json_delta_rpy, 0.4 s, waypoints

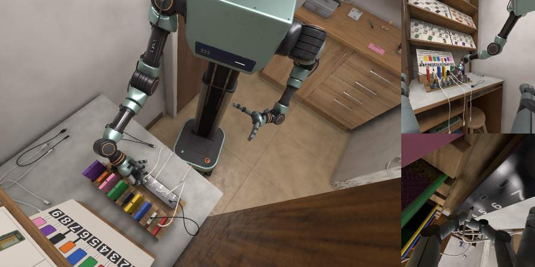R 578 -169 936, 16 64 -75, -91 -21 -37, 47, tips 0 -10 144, 12 104 128, -12 5 141. L 166 170 1046, 56 -80 20, -81 -58 -5, 126, tips 0 96 132, 12 -103 128, -12 -103 128. Base. Camera 701 38 1848, -44 -3 -90, -32 94 12

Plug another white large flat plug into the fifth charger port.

{"right": {"position": {"x": 0.5, "y": -1.2, "z": -7.6}, "rotation": {"roll": -0.2, "pitch": 0.2, "yaw": 0.1}, "grip": 0.26, "thumb": {"thumb_x": 0.0, "thumb_y": 19.3, "thumb_z": -10.7}, "middle": {"middle_x": 0.0, "middle_y": -20.0, "middle_z": -11.8}}, "left": {"position": {"x": 0.0, "y": -0.1, "z": 0.0}, "thumb": {"thumb_x": 0.0, "thumb_y": -0.1, "thumb_z": 0.1}, "index": {"index_x": 0.0, "index_y": -0.1, "index_z": -0.1}, "middle": {"middle_x": 0.0, "middle_y": -0.1, "middle_z": -0.1}}, "base": {"forward": -0.1, "left": -0.1, "turn_left": 0.0}}
